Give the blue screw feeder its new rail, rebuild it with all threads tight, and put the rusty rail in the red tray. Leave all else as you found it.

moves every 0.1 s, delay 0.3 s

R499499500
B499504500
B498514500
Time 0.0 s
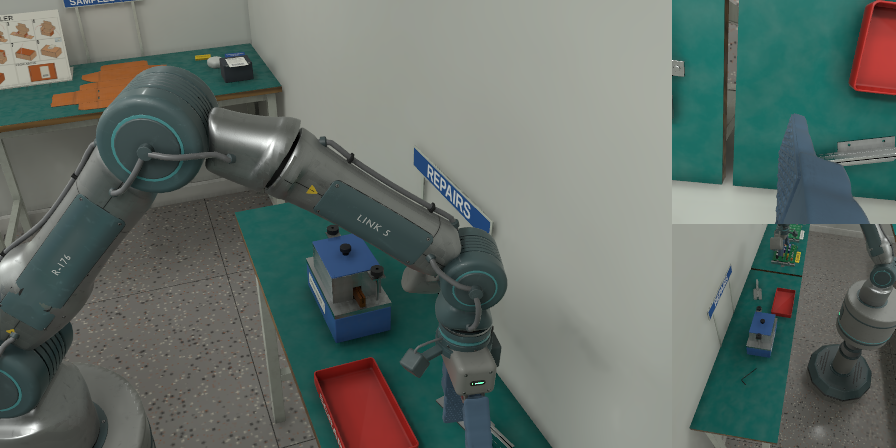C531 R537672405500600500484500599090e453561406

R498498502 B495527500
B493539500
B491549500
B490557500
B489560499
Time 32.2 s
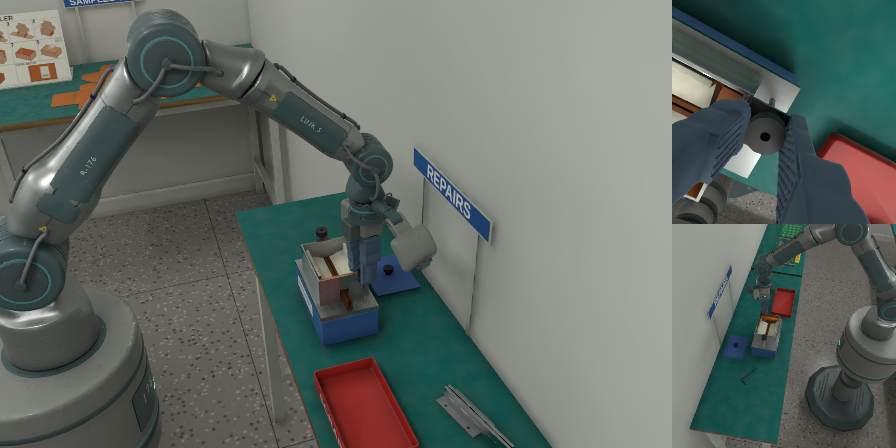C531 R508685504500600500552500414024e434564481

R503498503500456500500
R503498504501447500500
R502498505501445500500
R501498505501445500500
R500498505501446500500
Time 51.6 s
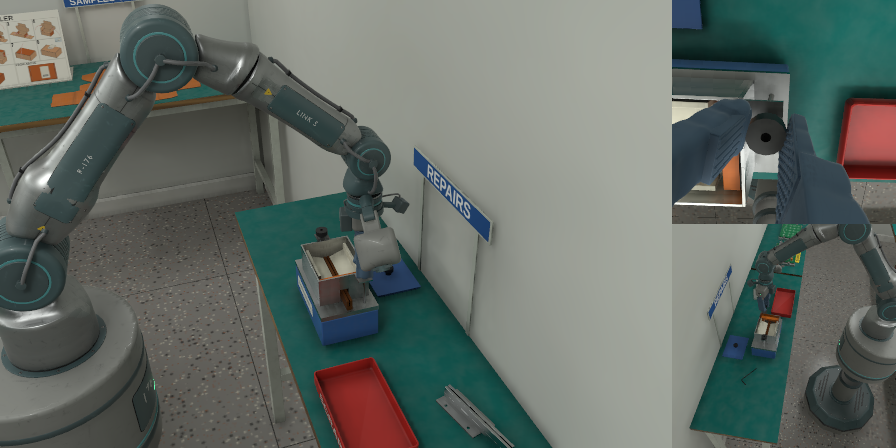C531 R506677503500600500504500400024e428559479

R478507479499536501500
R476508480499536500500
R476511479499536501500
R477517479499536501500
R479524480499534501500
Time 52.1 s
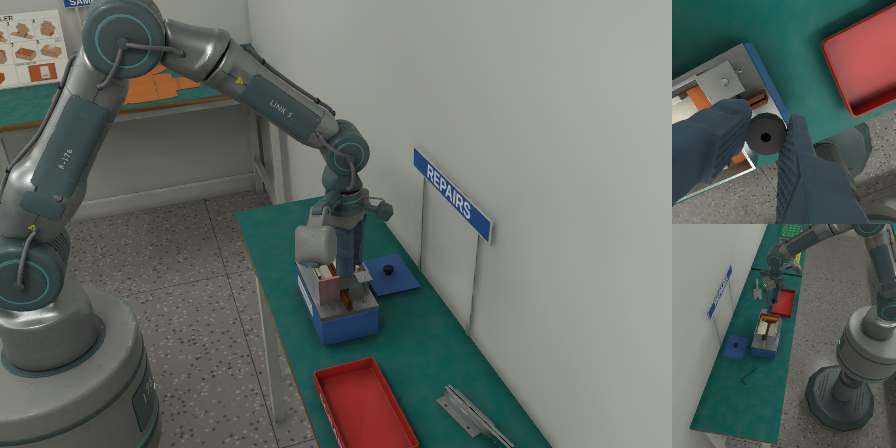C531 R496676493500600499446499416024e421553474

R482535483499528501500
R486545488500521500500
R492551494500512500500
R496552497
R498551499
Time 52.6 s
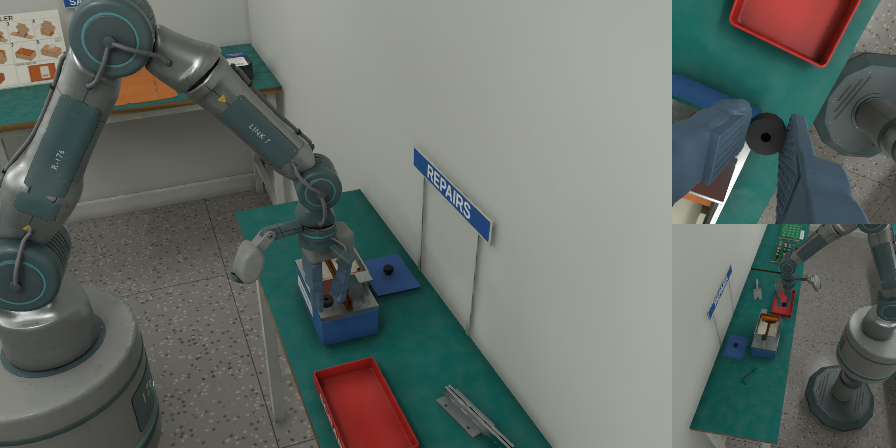C531 R485691483498600499408498461024e426556472

R498545500
R498526500
R499507500
hold
hold
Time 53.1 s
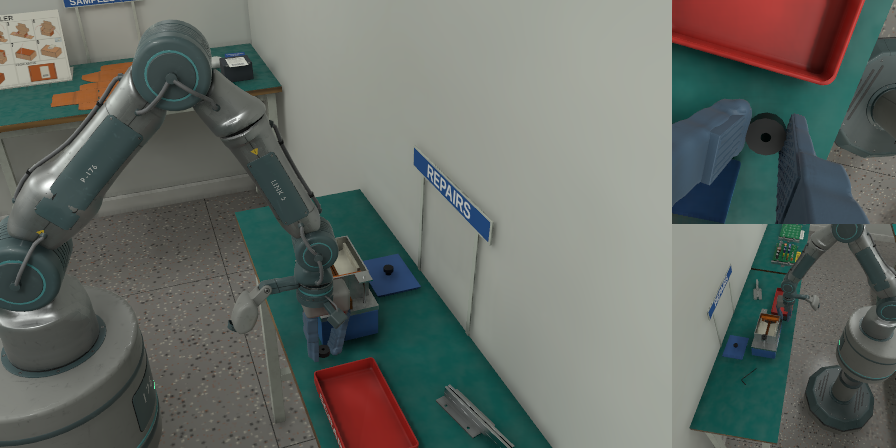C531 R483718482497600499405497468024e441569474

hold
hold
hold
R500500500
hold
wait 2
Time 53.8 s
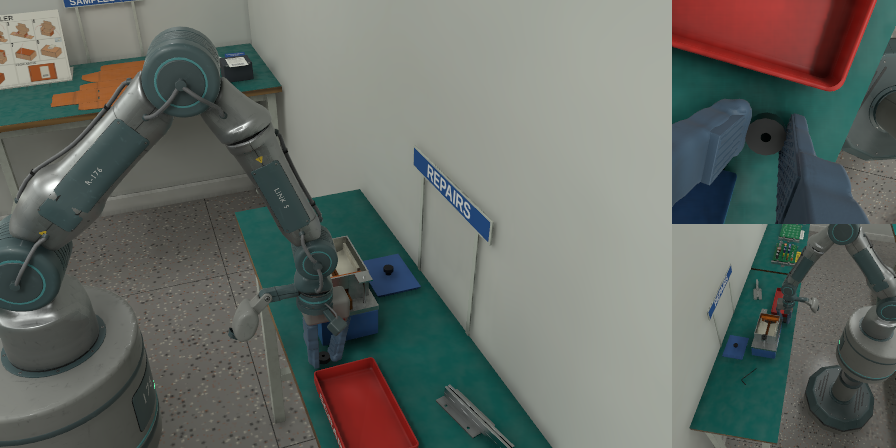C531 R483718482498600499405498468024e442569474

hold
R498499500500501500500
R498500500
R499502500
R499503500
R499502500
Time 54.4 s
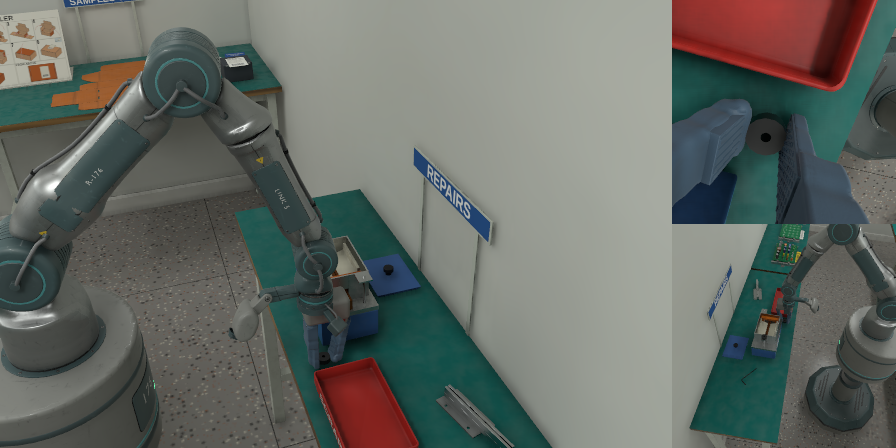C531 R483719482498600499405498468024e442569475

R499502500
R499502500
R500502500
R499499500
hold
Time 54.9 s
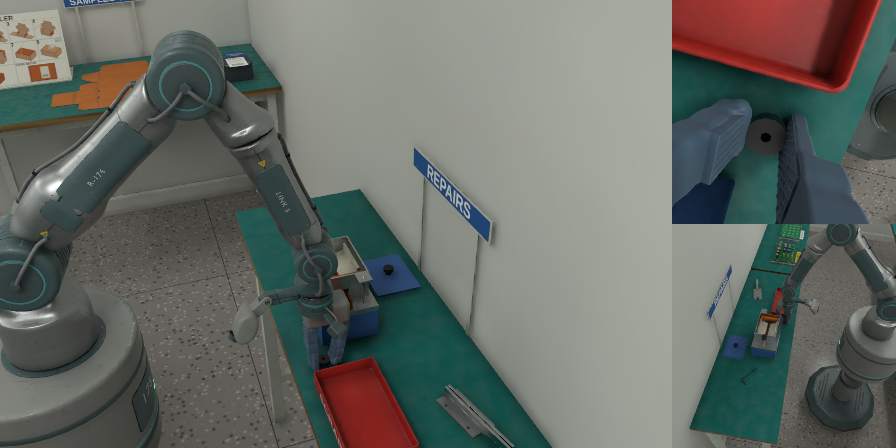C531 R483720483498600499405498468024e443570475

hold
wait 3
R499499500500500500511
hold
hold
hold
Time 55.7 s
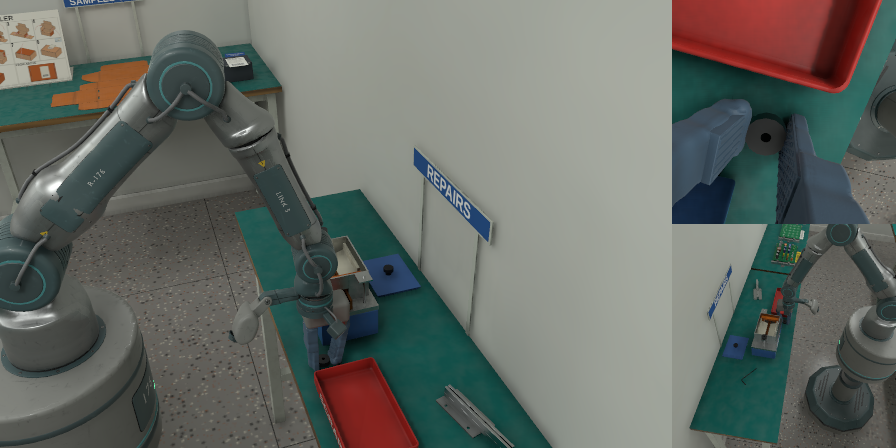C531 R483720483498600499405498468024e443570475

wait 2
R499498499
R498495499
R498486499
R499474500
R499459500
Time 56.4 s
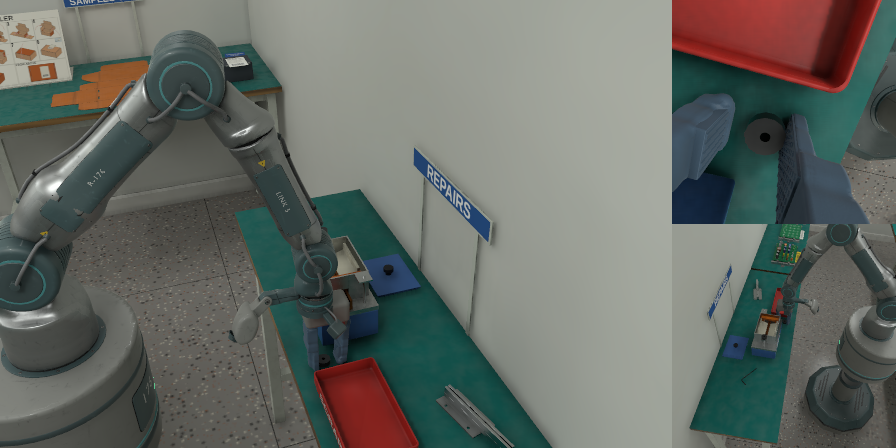C531 R483720482498600499405498468035e442570475

R499447500
R499442502500501500500
R499443506500503500500
R499448517500507500500
R498455530500513500500
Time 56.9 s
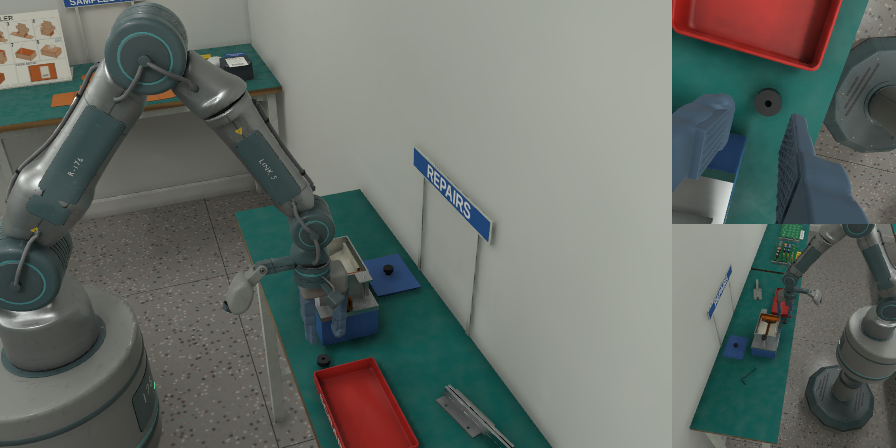C531 R483694483498600499405498470035e427557472

R498468544500519500500
R498481554500522500500
R498490558500524500500
R497494558501525499500
R496494558501525499500
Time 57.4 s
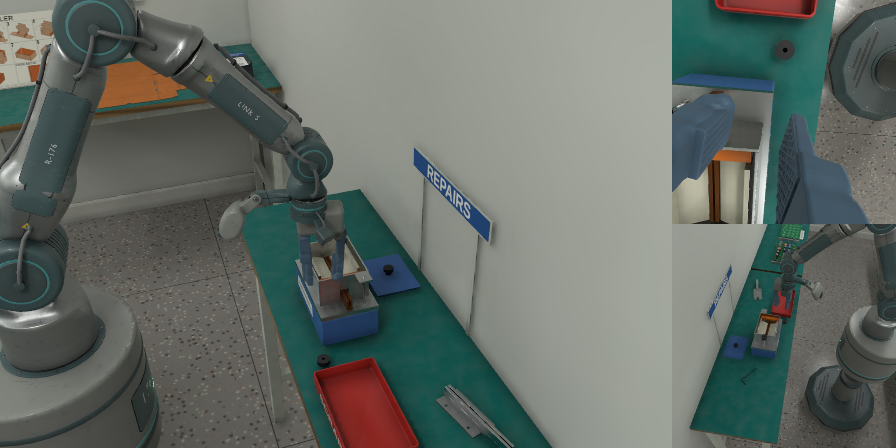C531 R482676501499600499400499496035e415550477

R496494558501524499500
R497495558501524499500
R497497556501524500500
R498510546501520500500
R499521532501514499500
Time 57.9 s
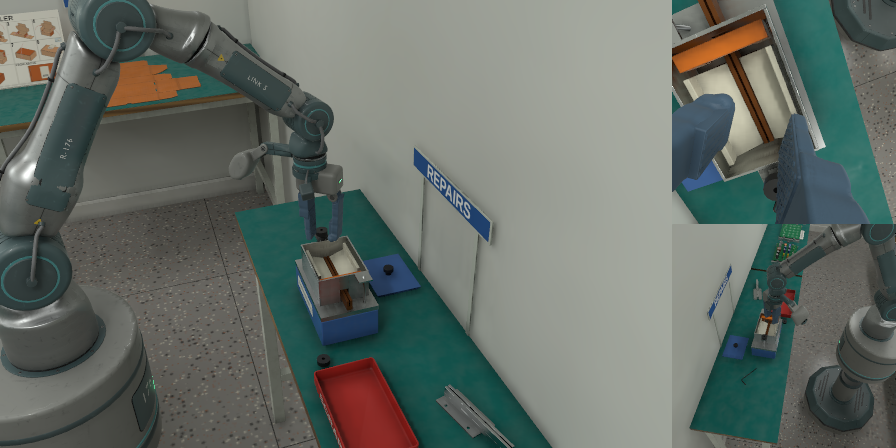C531 R481673536500600499411501546035e416554490

R499517516
R499506504502502500500
hold
hold
R499505500500499500500
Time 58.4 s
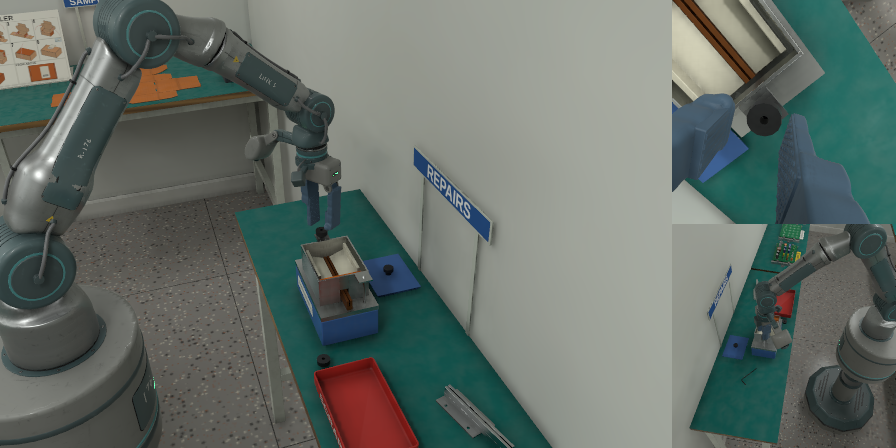C531 R481679548500600499420500561035e419560500

R499510499
R499513499
R499511498
R499506499
R499501499
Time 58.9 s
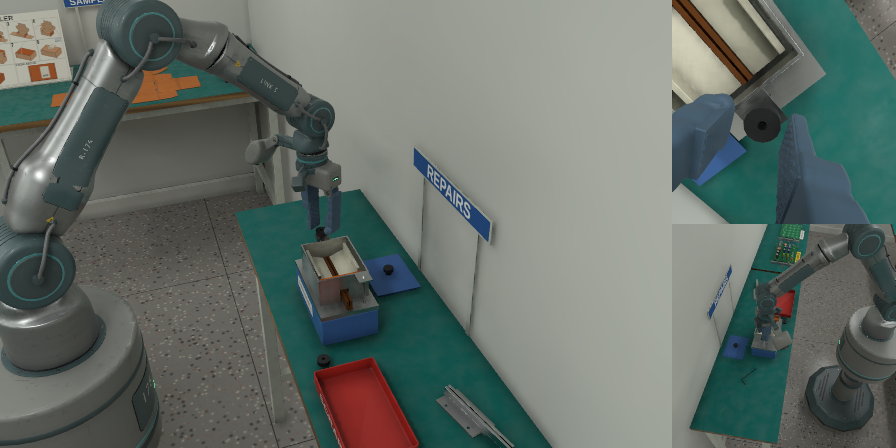C531 R481683548500600500420500560035e421562501

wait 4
R499498498
hold
hold
hold
R501499498501500499493
R502499497501500499465
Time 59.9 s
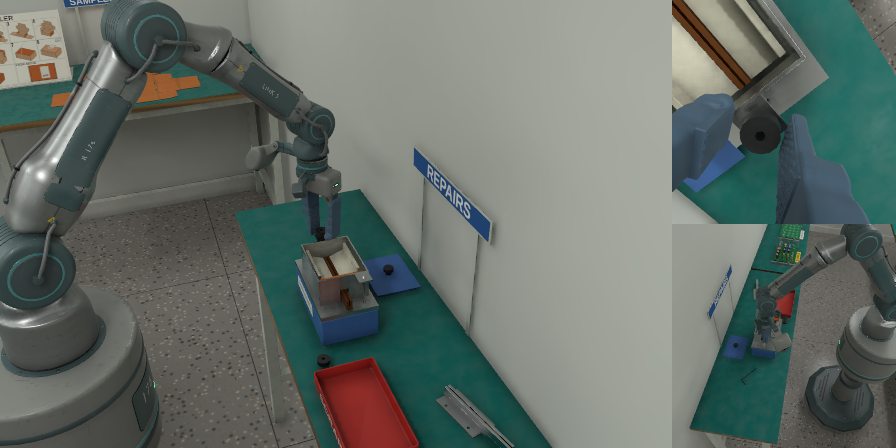C531 R481685548500600500420500560035e421562501

R501498497500500500500
hold
hold
R499498498500496499500
R498498496500475499500
R498498494500454499500
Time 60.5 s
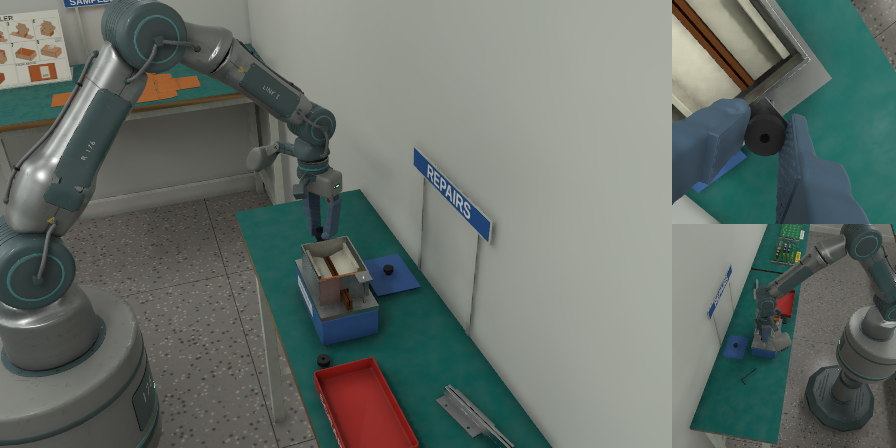C531 R481685547500600500420500560024e422562501

R498498493500444499500
R499498492499443499500
R501498493499443499500
R502498493499442499500
R503498494500442499500
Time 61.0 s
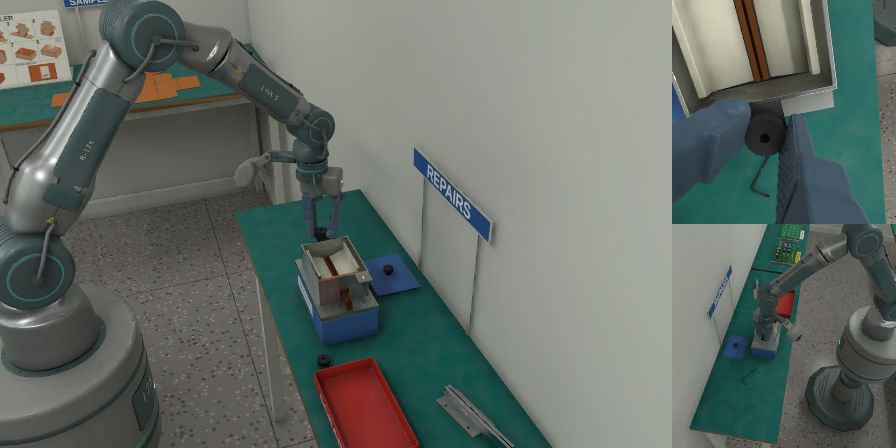C531 R481685545500600501400500495024e421561499

R504498494500443499500
R504498496500443499500
R505498497500443499500
R505498498501443499500
R504498499501446499500
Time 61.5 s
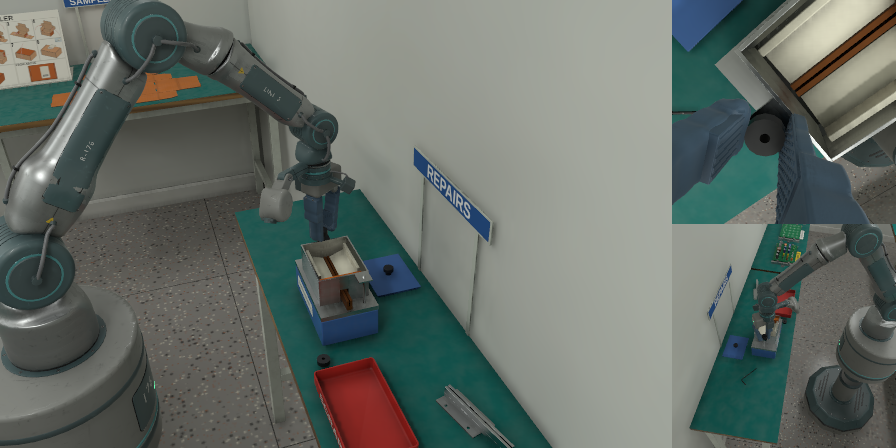C531 R483685542499600500459500409024e423562498

R502498499501466499500
hold
hold
hold
R499498497500500500510
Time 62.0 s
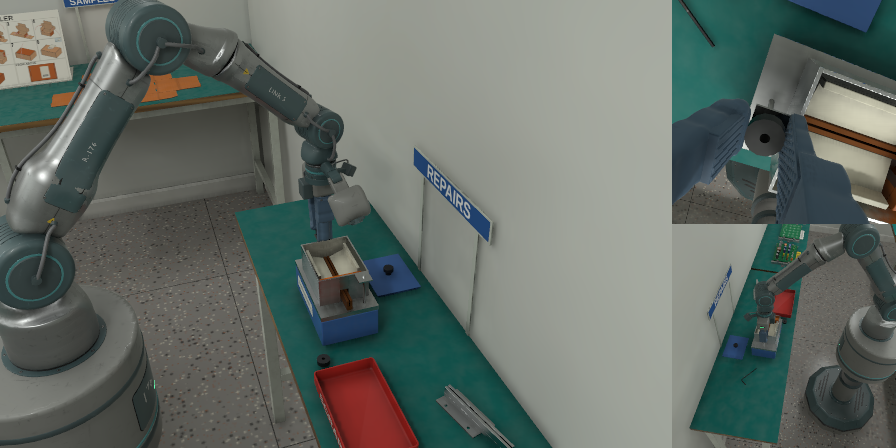C531 R486685543500600500541500409024e423562498

R499498496500504500506
R496498495500524500500
R494498496500545500500
R493498499500553500500
R492499501500555500500
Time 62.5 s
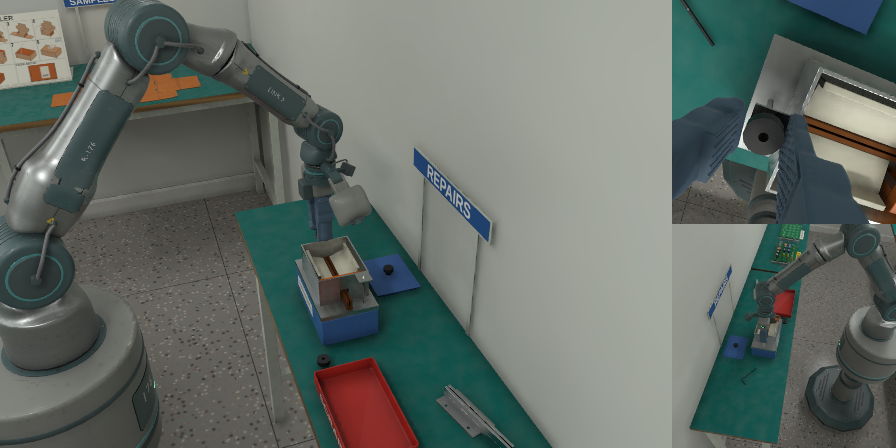C531 R485685541501600500527500404030e423562498

R492499502500555500500
R493499503501555500500
R495499504501555500500
R496498504500554501500
R497498505500554501500
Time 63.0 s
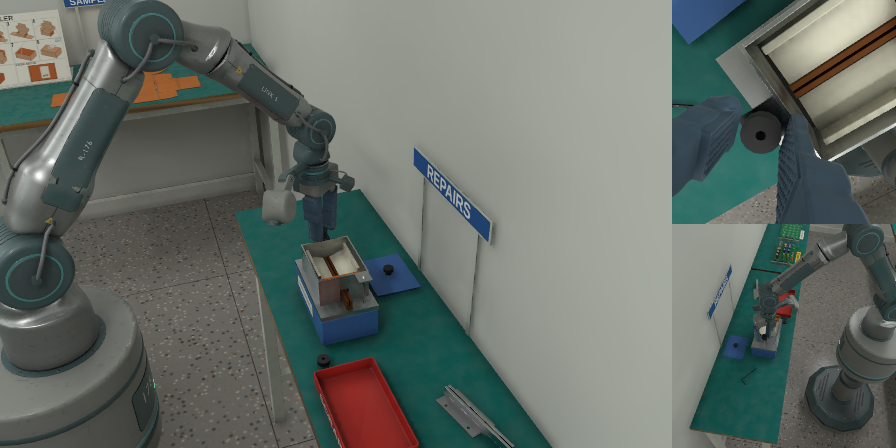C531 R482685543501600500431501428030e421560498

R498499506500555500500
R499499506501555500500
R500499505501555500500
R502498505501555500500
R504498505500554500500
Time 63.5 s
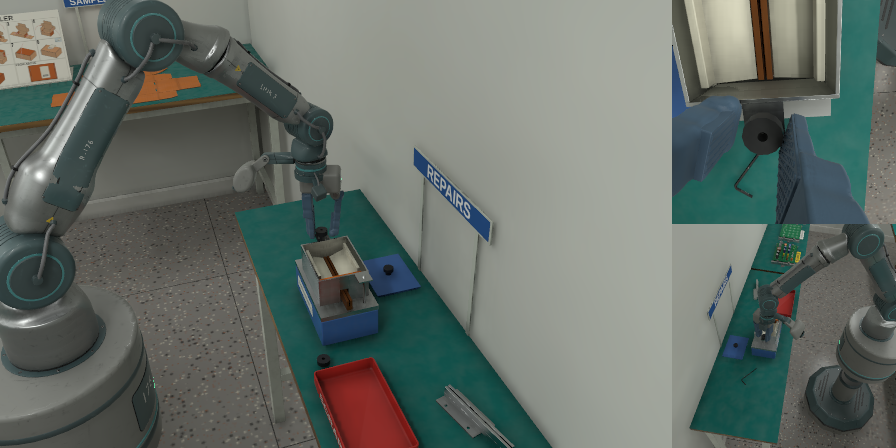C531 R481685546500600500403500523030e421561500

R505498503500554500500
R505499502501555500500
R506499500501555499500
R506499499500554499500
R506498498500554500500
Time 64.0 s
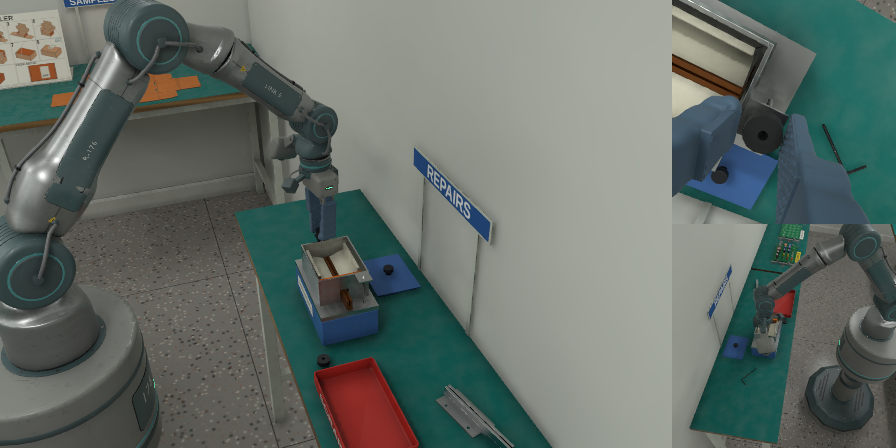C531 R483685549500600500471500596030e423563502

R506498497501555500500
R505498495500555499500
R503499494500555499500
R502499493500554499500
R502498492500554500500
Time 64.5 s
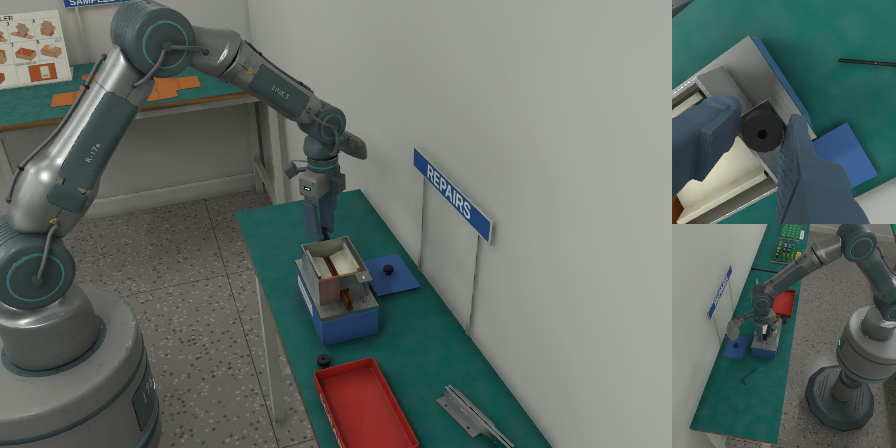C531 R487685548500600500569500573030e425564501

R501498492500555500500
R499499492500555500500
R497499493500554500500
R496498494499550500500
R497498495499532500500
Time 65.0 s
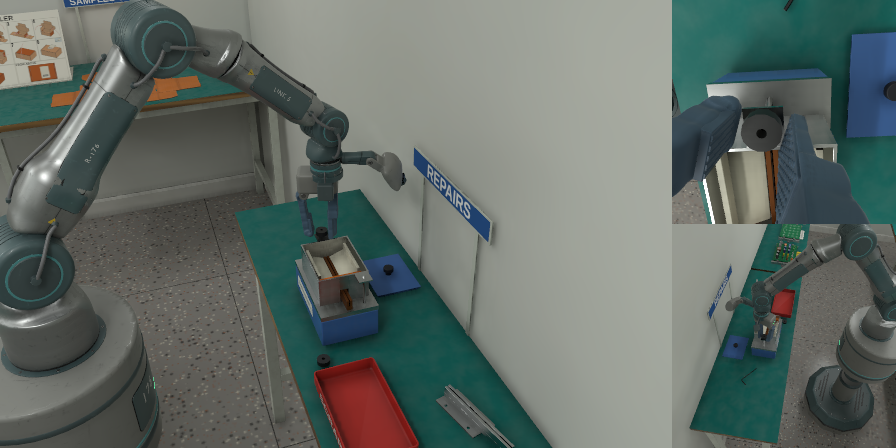C531 R488685544500600501597500477030e425564499

hold
hold
hold
R498499500500500500497
R498500501500500500491
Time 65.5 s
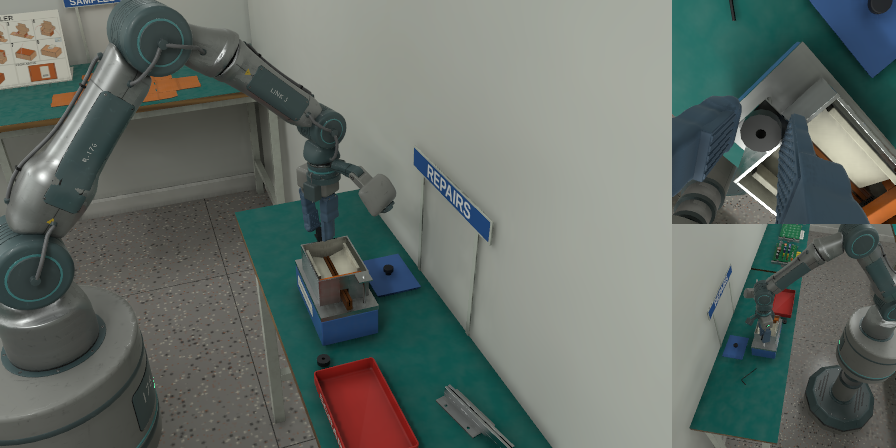C531 R487685543500600500575500434030e424563499

hold
R500499500500496500500
R501499502500477500500
R502499504500456500495
R502499505501446500500
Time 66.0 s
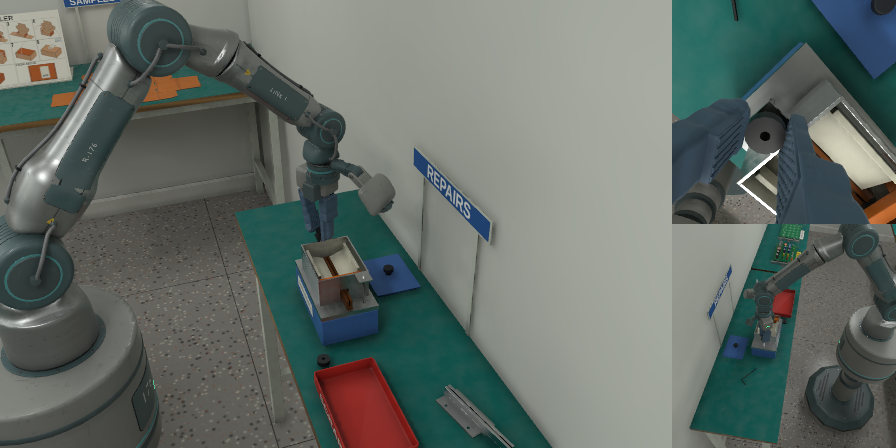C531 R486685543500600500579500439025e424563499

R500499505501445500500
R499499505501446499500
R498498504501446500500
R497498504501445500500
R496498503501445500500
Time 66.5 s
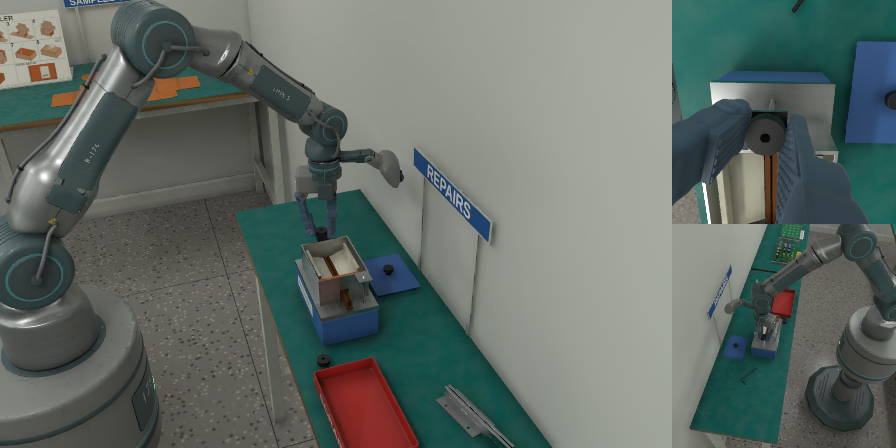C531 R487685546500600499597500525024e425564501

R495498503501445501500
R495498502500445501500
R494498501500445501500
R494498500500446501500
R494498498500446501500
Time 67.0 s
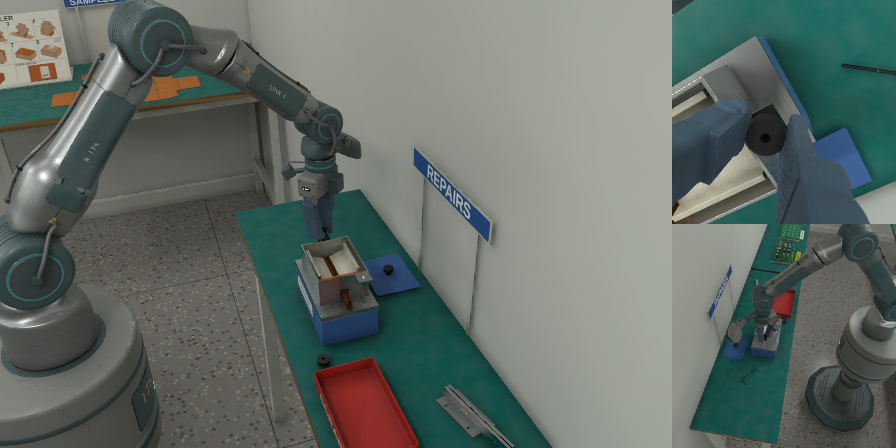C531 R484685548501600500516500599024e423564502

R494498497500445500500
R495498496500445500500
R495498495500445501500
R496498494500445501500
R497498494500446500500
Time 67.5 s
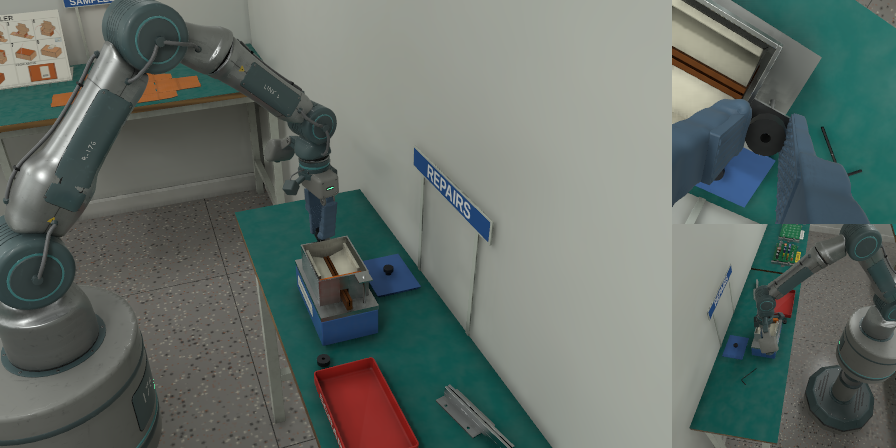C531 R482685547501600500430501572024e422562501

R498498494500446500500
R499498493499445500500
R501498494499445500500
R502498494499445500500
R503498495500445500500
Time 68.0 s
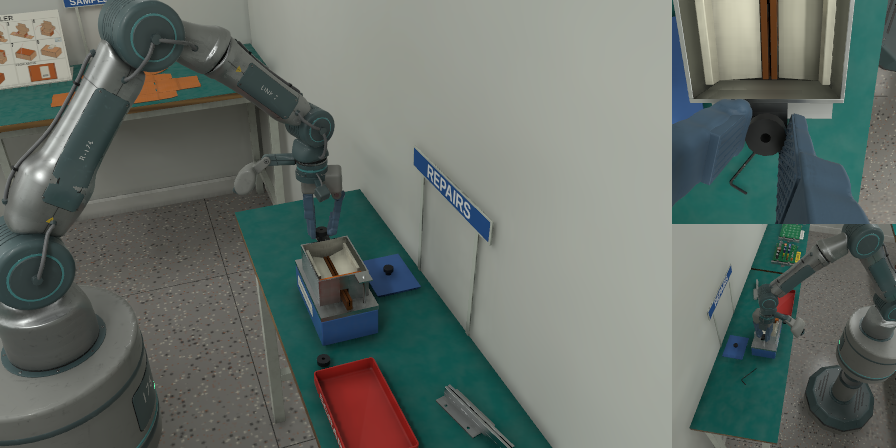C531 R481685544500600501406500466024e421561499

R504498495500446499500
R504498496500446499500
R505498497500445499500
R505498499500445499500
R505498499500449499500
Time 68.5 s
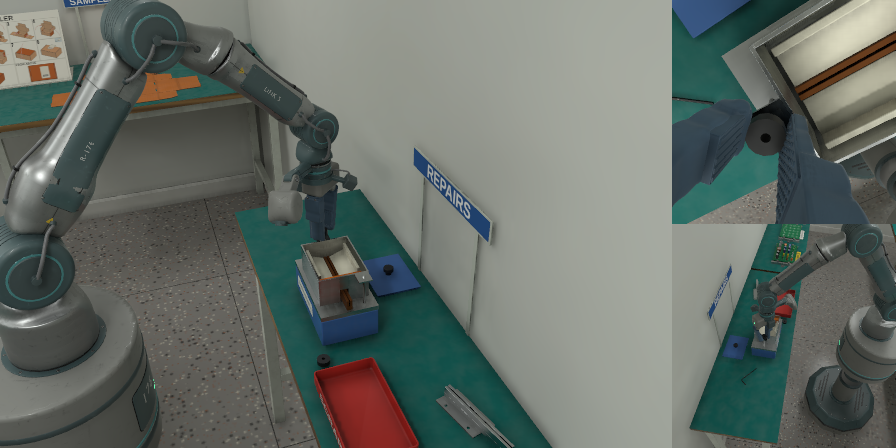C531 R483685542500600500472500404024e422561498

R503498499500469499500
R500498499501489499500
hold
R499498498500500500500
hold
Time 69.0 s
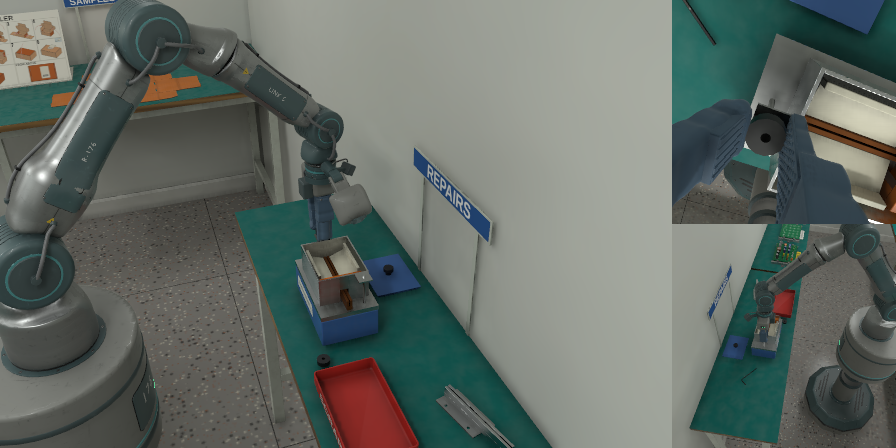C531 R485685543500600500541500409024e423562499

hold
R500498497500500500510
R500498497500504500507
R497498496500524500500
R493499497500544500500
R492499499500553500500
R493499501500555500500
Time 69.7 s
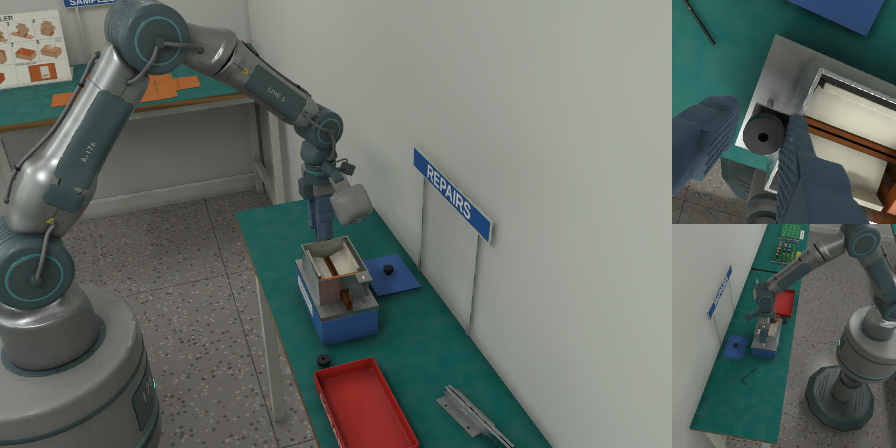C531 R485685542500600500527500404034e423562498

R493499502500555500500
R493499502500555500500
R494498503500555500500
R496498505501555500500
R497499506501554500500
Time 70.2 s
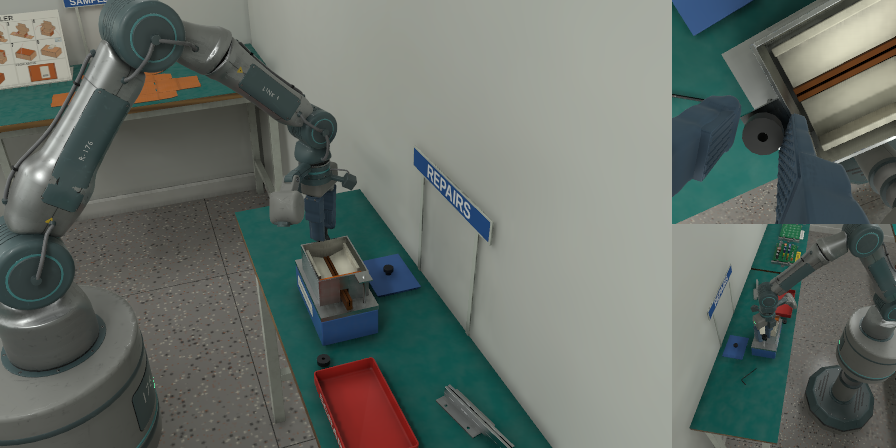C531 R482685543501600500431500428031e421561498

R498499505500554501500
R499499505500555501500
R501499506501555500500
R502498505501554499500
R503498504500554500500
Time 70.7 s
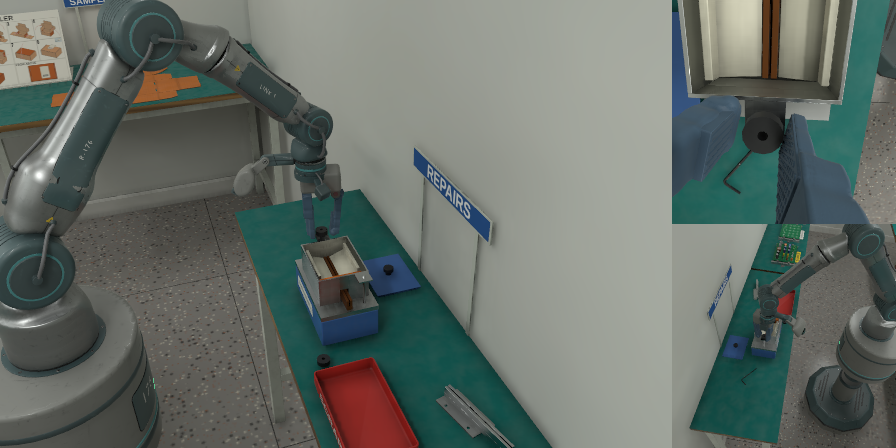C531 R481685546500600499401500513031e421562500

R504498503500555500500
R506499502501555499500
R506499501501555499500
R506499499500555500500
R506498498500554500500
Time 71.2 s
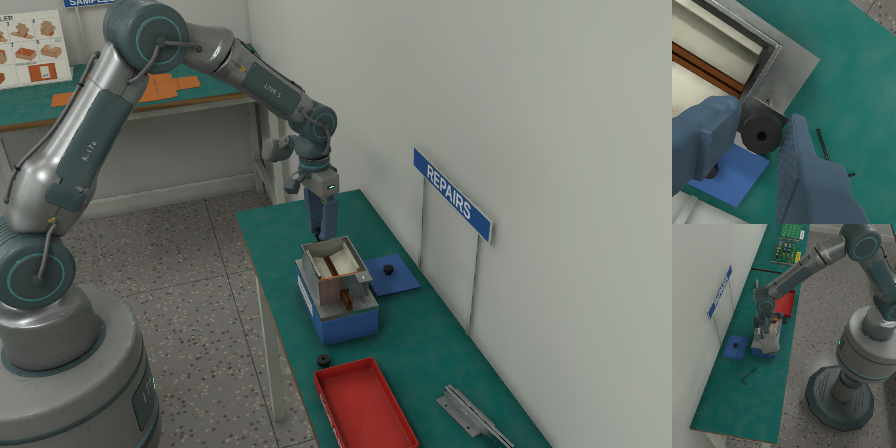C531 R483685549500600499461501592031e423563502

R506498497500554499500
R504498495500555499500
R504499494500555499500
R503499493500554499500
R502498493500554499500
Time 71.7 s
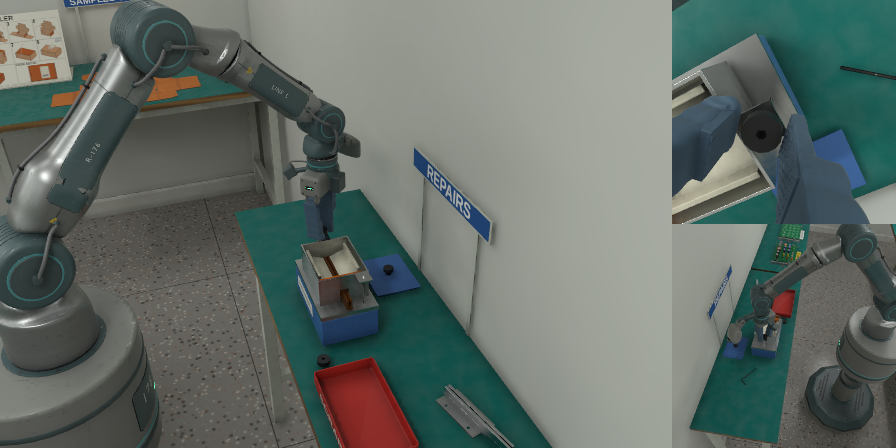C531 R486685548500600500560500580031e425565501

R500498492500555500500
R499498492500555500500
R497499492500554499500
R496499493499550499500
R497498496499532500500
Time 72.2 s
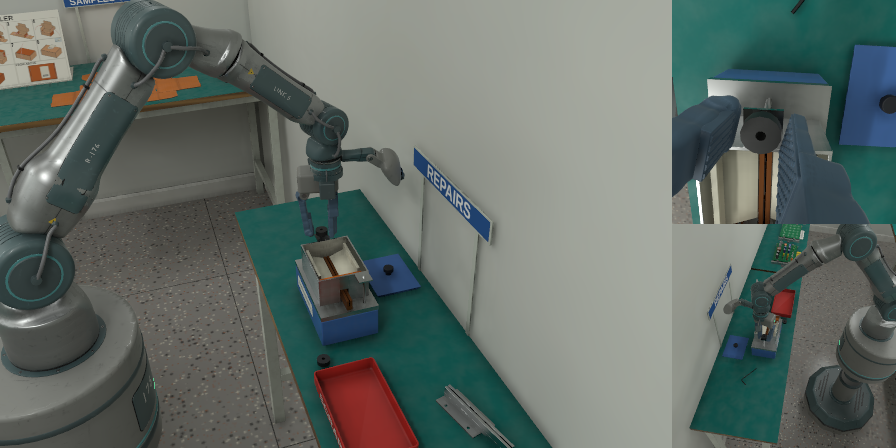C531 R488685545500600500599500488031e425564500

hold
R499499499500501500500
hold
hold
R499498499500500500497
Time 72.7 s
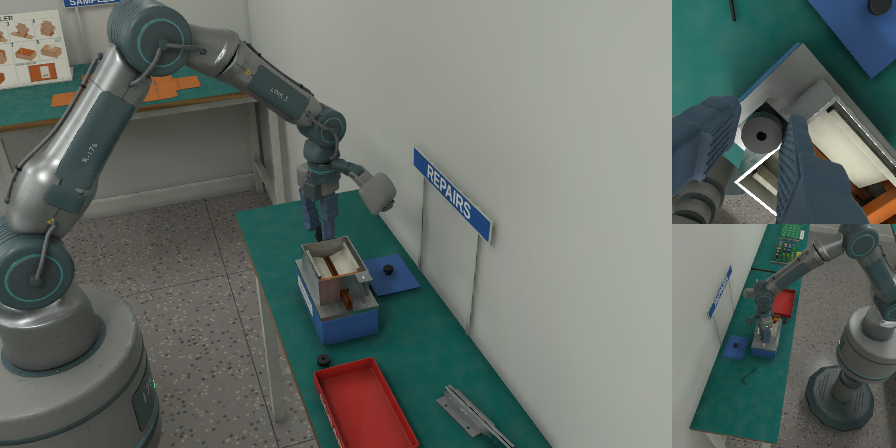C531 R487685543500600500575500434031e424563499

R498498500500500500491
hold
hold
hold
R500499499501496500494
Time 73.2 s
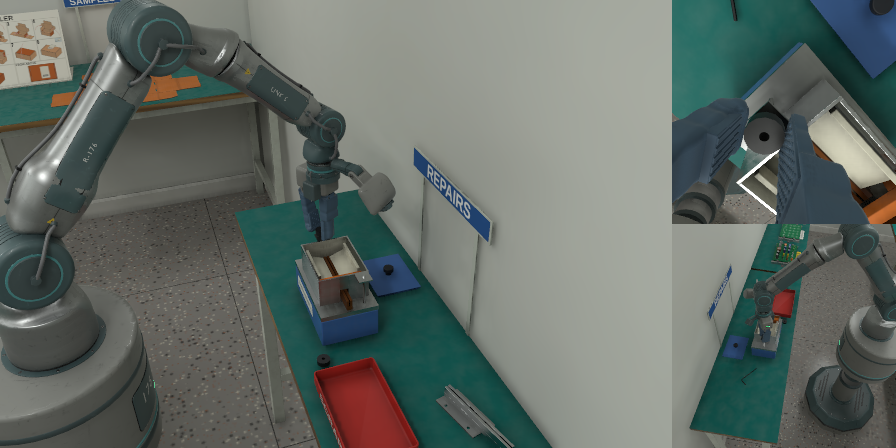C531 R487685543500600500575499434025e424563499

R501499501501477500500
R502498503500456501500
R501498504500446501500
R500498505501445500500
R499498505502446500500
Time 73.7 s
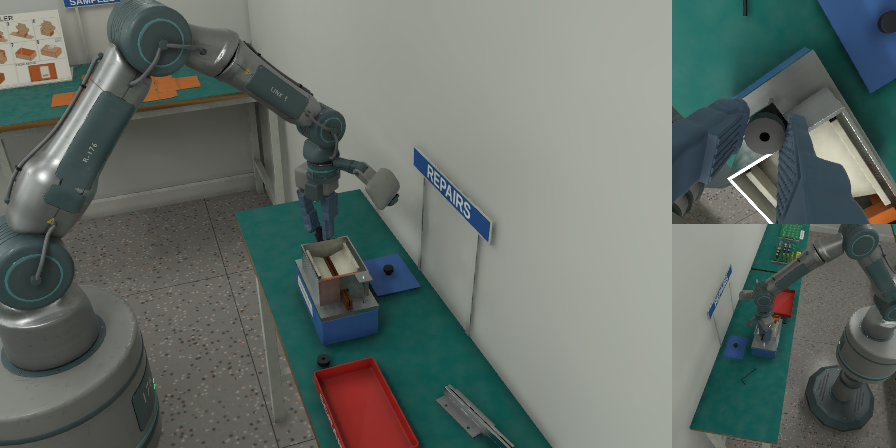C531 R487685544500600499593500464025e425564500

R498498504501446500500
R496498504501445501500
R495498503501445501500
R495498502501445501500
R494498501500445501500
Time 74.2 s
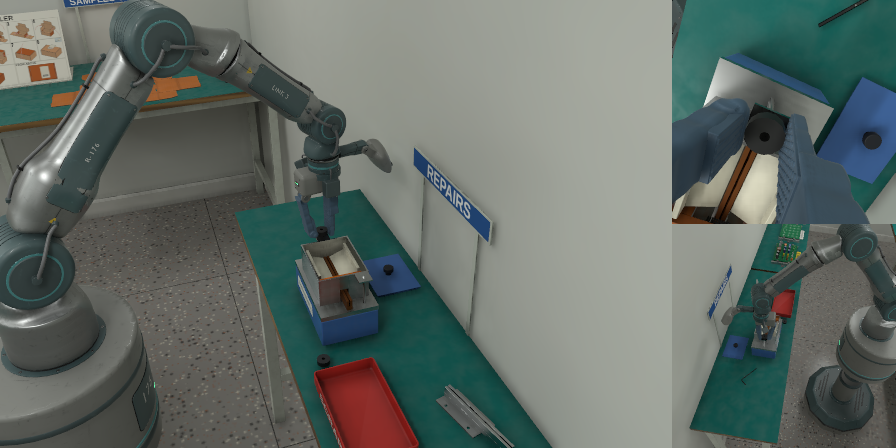C531 R487685547501600500578500562025e424564501

R494498500500445501500
R493498498500446501500
R494498497500446500500
R494498496500445500500
R495498495500445501500
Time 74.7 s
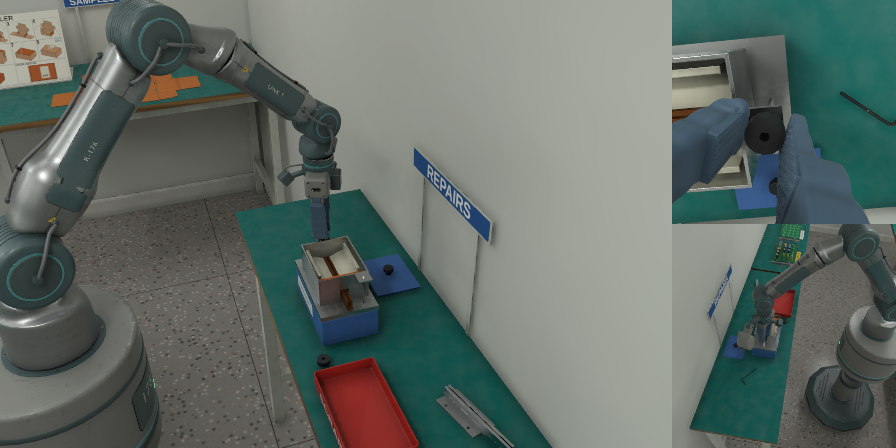C531 R484685548500600500486500599025e423563501

R495498494499445501500
R497498493499445500500
R498498493500446500500
R499498492500446500500
R500498492499445500500
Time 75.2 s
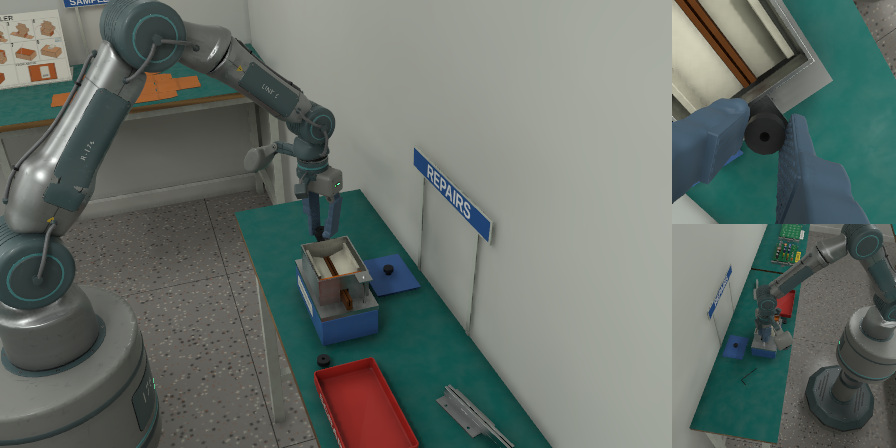C531 R481685547500600501407500537025e421561500

R501498493499445499500
R502498493499446499500
R504498494500446499500
R504498495500445499500
R505498496500445499500
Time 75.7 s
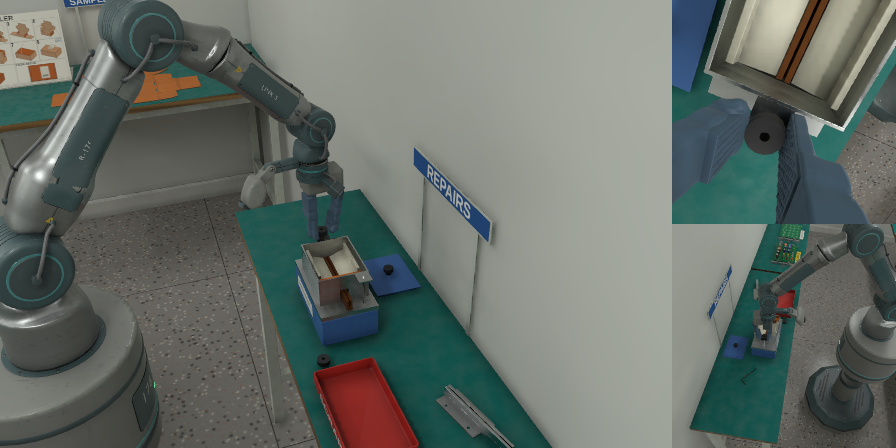C531 R482685543500600501421500438025e421561498

R505498497500446499500
R506498498500446499500
R505498499500449499500
R503498499501468499500
R501498499501489499500
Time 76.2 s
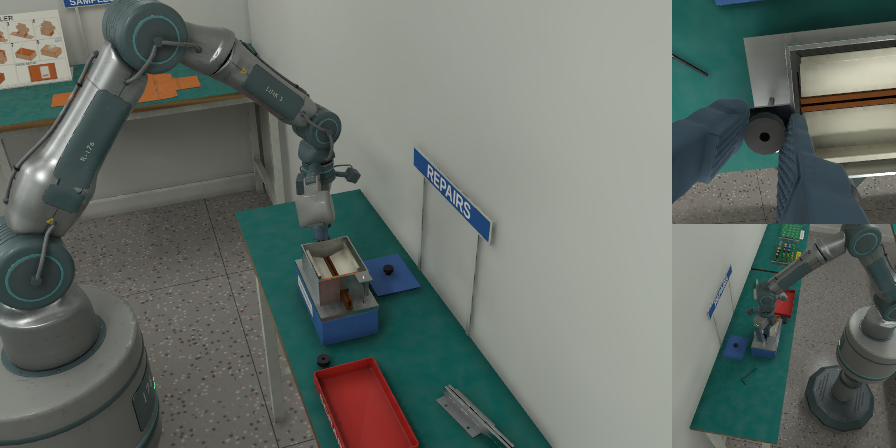C531 R485685542499600500523500403025e423562498

hold
hold
R500498498500501500510
R500498497500505500506
R497498496500524500500
R493498497500544500500
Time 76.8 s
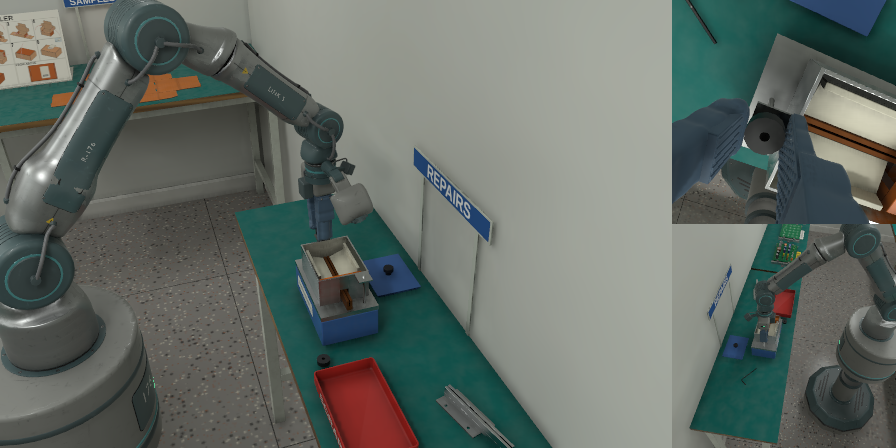C531 R485685542500600500541500409025e423562498

R492499499500553499500
R492499500500555500500
R493499502500555500500
R493499503500555500500
R494499504500555500500
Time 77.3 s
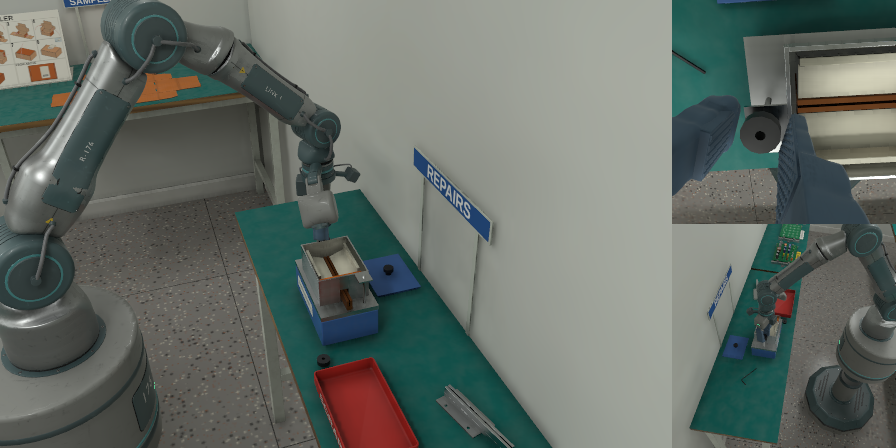C531 R483685542501600500477500403031e422561498

R496498504500555500500
R497498505500555500500
R498499506501554500500
R499499506501554500500
R501499505501555500500
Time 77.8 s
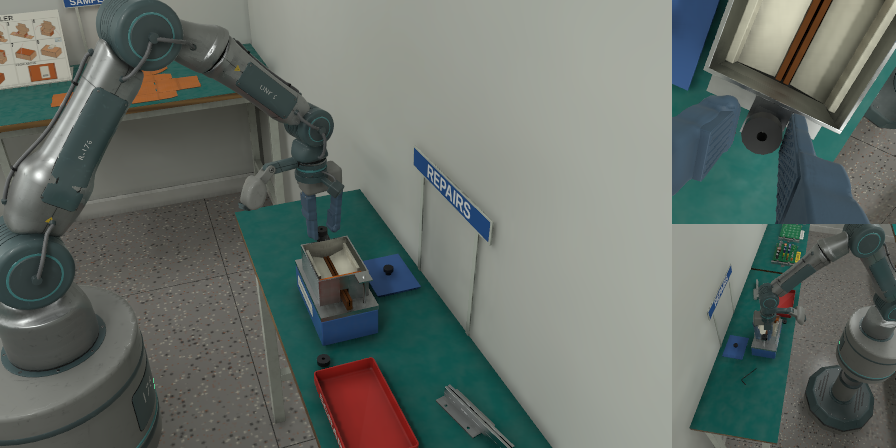C531 R481684544501600499404500472031e421561499

R502498505500555500500
R503498504500555500500
R504498503501555500500
R506499502501554500500
R506499501500554500500
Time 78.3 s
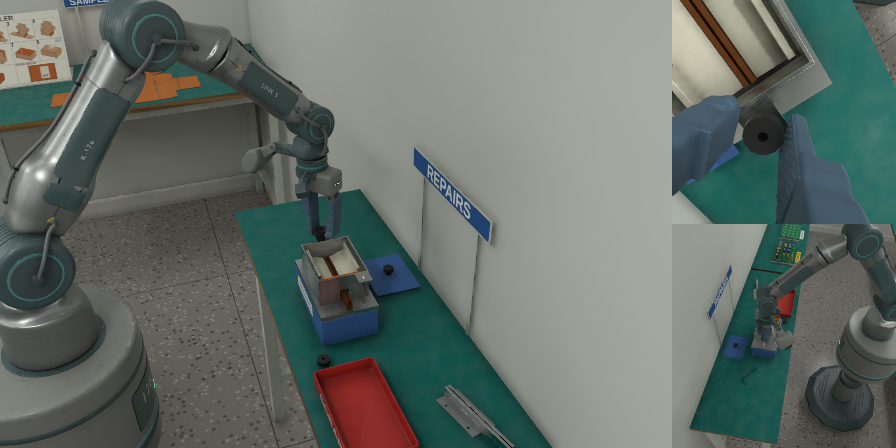C531 R481684548500600499427501569031e422562501

R506499500500555499500
R506498498500555499500
R505498496500554499500
R505498495500554499500
R504498494500555499500
